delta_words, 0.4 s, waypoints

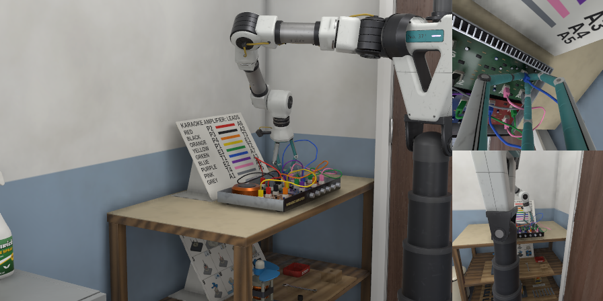R 212 451 2460, 7 95 31, 55 -29 78, 2, tips 0 -14 196, 4 3 200, -3 3 200. Base. Camera 1345, 0 15 99, 100 0 0

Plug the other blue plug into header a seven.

R down 10 tipaway 0 open 40t500521493i465479479m534480480 B500500500
